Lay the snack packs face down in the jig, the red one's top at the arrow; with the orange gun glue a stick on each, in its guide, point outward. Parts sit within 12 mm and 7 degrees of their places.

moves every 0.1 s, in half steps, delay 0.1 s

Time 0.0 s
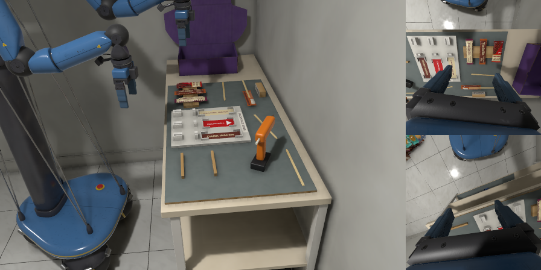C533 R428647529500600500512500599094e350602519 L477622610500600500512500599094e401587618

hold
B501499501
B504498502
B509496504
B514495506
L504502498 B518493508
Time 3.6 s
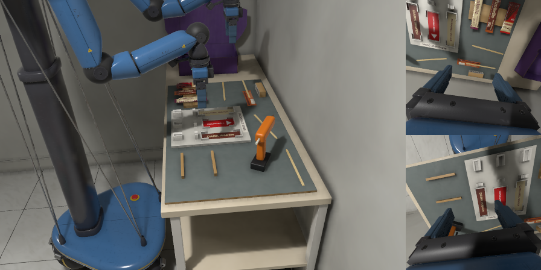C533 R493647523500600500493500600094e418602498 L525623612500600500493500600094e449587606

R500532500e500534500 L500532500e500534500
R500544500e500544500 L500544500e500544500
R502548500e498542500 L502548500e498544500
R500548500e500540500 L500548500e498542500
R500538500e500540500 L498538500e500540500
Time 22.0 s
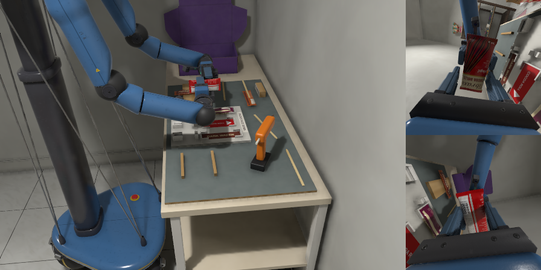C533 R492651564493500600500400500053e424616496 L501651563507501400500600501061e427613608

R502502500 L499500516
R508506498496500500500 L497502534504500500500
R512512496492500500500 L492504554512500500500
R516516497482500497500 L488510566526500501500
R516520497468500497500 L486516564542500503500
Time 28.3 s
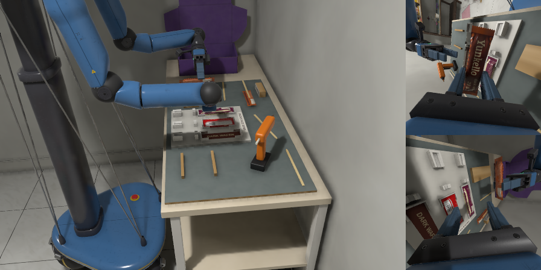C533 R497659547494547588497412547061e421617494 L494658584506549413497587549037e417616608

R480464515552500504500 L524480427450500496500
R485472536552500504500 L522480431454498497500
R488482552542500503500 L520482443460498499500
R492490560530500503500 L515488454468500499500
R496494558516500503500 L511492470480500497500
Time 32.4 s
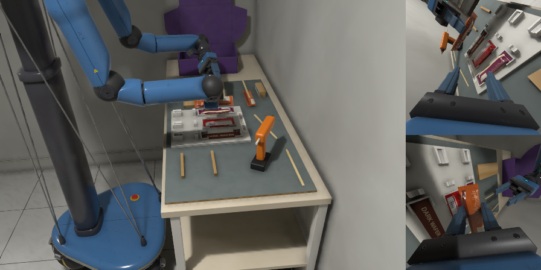C533 R501664545496572569495431572037e424616496 L507664591523554419446576536061e421615611

R517532459444500496500 L519532545533480535500
R515532460444498496500 L517532545533480535500
R513534462444498496500 L517532547533478535500
R511538466446500496500 L517530547533478535500
R509540470446500494500 L515530546533478535500
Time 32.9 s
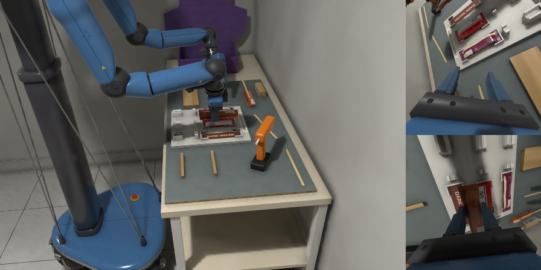C533 R505673535498597524493476597037e429615500 L512673604513582445418540540061e429612612

R507540476456500497500 L515530546533478535500
R504538486472500497500 L515530546531480533500
R502532494486500498500 L515526544525484527500
R500522496 L515524540515490516500
R500512500 L513518530508496506500
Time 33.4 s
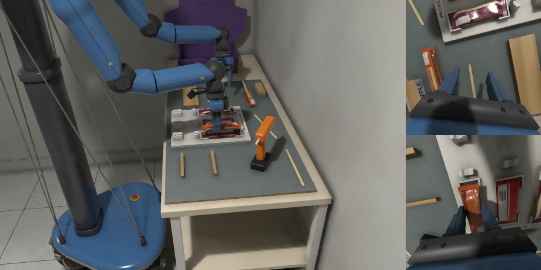C533 R506683531500600500493500600037e431614504 L517681616496594467405507531061e444604615

R498504500 L509510520
L504504510502500500500
hold
L500500500
hold
hold
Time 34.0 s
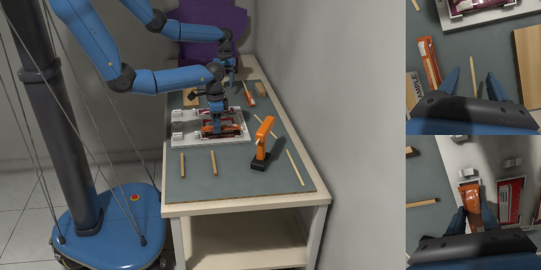C533 R506683531500600500493500600037e431614504 L518682619496595469405506531061e447601616

R500510500
R500522500
R500528500
R500526500
R500518500
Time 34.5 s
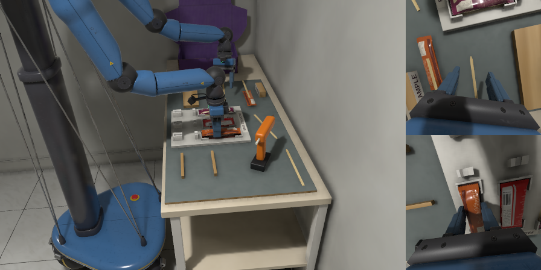C533 R506689531500600500493500600037e432613504 L518682619496595469405506531061e447601616

R500510500
hold
hold
R498502500500500500520
hold
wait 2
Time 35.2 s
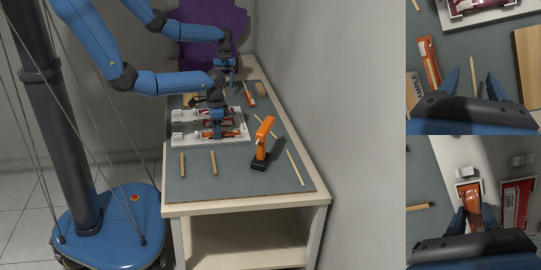C533 R506690531500600500493500600040e433613504 L518682619496595469405506531061e447601616

hold
hold
R500498500
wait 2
R500488500500500500519 L500500500504496500465
R500474500 L500500502508492500500
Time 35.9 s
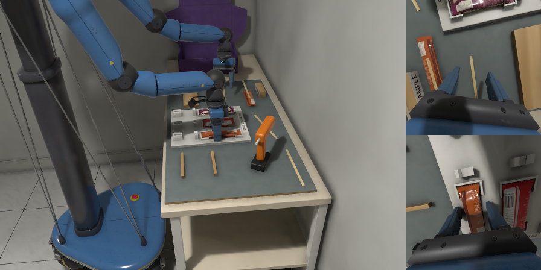C533 R506690532500600500493500600057e432613504 L518682619496595470405505530061e447602616

R504454494498504492500 L500500504516484501500
R510440486497508482500 L500500506524476501500
R521438473493514468500 L500500506530472501500
R531444459491520456500 L500500508532470501500
R538458445492524452500 L500500506526474499500
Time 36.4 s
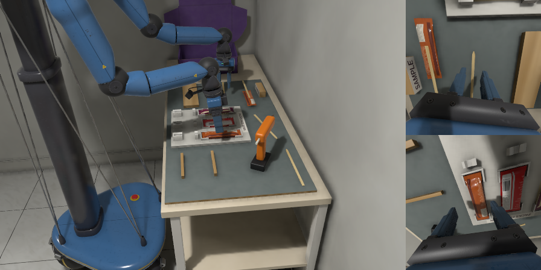C533 R510675526523597494504505600076e422616501 L518683621499600492400500508026e442606610

R542472437492524450500 L500500504516482499500
R544482433490522450500 L502500502508492500500
R546490431490522450500
R548496431490522450500 L500500500
R548498433490524450500
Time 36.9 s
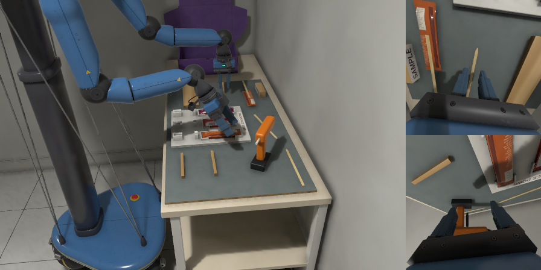C533 R523670508561576477528506596076e411618496 L518683621500600500400500500026e441606609

R546502441490522452500
R546506449491518458500
R545512459495512470500
R541518469497506482500
R531518479
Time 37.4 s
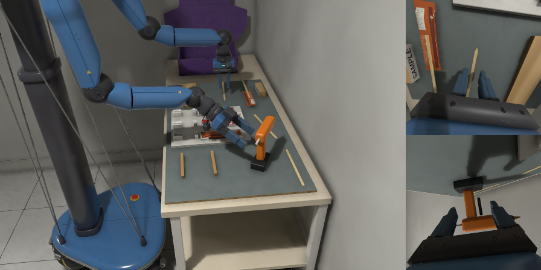C533 R535673495578551463543500590076e416618497 L518683621500600500400500500026e441606609

R520512489500502498500
R508504494
hold
hold
R500500500
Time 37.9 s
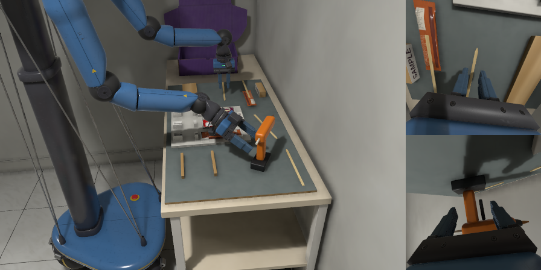C533 R538674493578550462544500590076e419617497 L518683621500600500400500500026e441606609

R502502500 L500502500
R510506496 L500512500
R516510491 L502524500
R526516485 L502534502
R533520483 L500538502
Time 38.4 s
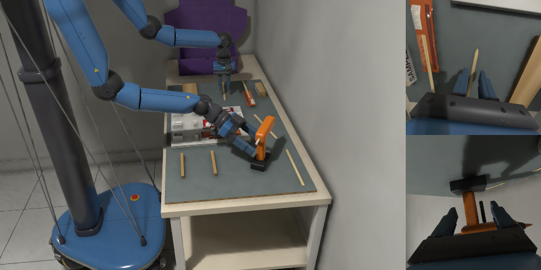C533 R541677491578550462544500590076e423616498 L518688622500600500400500500026e443605609

R532520485500502500500 L500534500
R526518487 L502526500
R520514489 L500518500
R514510492 L498510500
R510506494
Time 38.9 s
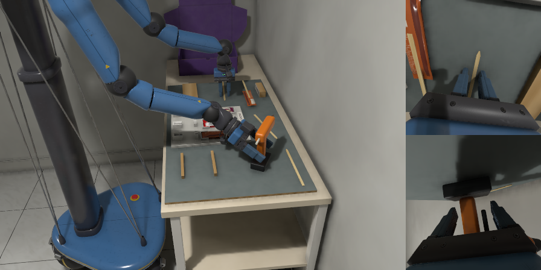C533 R548681488578550461545500589076e433614499 L519694622500600500400500500026e446603610

R506504498
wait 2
R500500500
hold
R500500500500500500473 L498504500500500500481
hold
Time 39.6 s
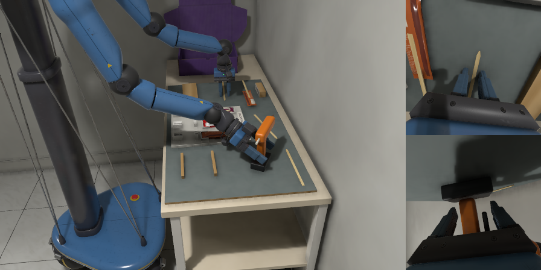C533 R549682487578550461545500589076e435613499 L519694622500600500400500500026e446603610

hold
hold
hold
hold
hold
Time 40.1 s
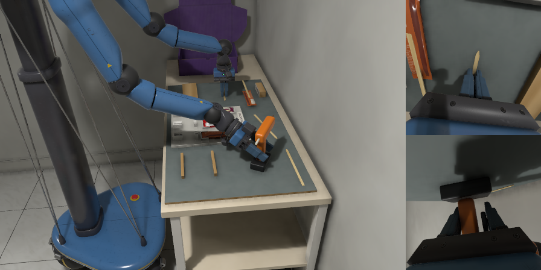C533 R549682487578550461545500589052e435613499 L518694622500600500400500500008e446603610

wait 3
R502490500 L500494500
R500478500498500500500 L500484498
R492456502490496502500 L498462496
R482438505482494503500 L492442492500504500500
R468436509468490503500 L481434479500520500500
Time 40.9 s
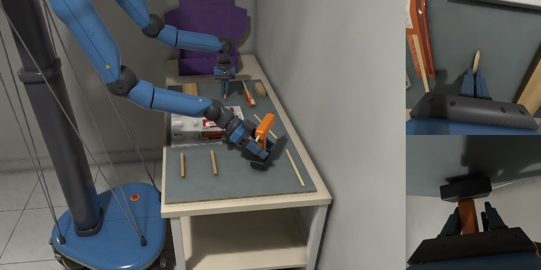C533 R548676487578549460543505590052e428615498 L518688621500600500400500501008e442606609

R458444513454484505500 L467438465500538500500
R452454514446482506500 L459456453500550500500
R451458516446484506500 L456476447500554502500
R447464516448484506500 L452490442500554502500
R445466518448482506500 L452498440500556500500
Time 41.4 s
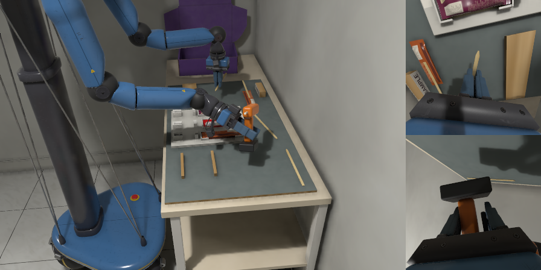C533 R536662492582534453528547583052e413618497 L509676610500600500408500540008e427613603

R443468520448482506500 L450500440500556500500
R445468520448482506500 L450500442500554500500
R445470520448484506500 L450502442500554502500
R445472522448484504500 L452502442500554502500
R445478526448482504500 L452502442498554500500
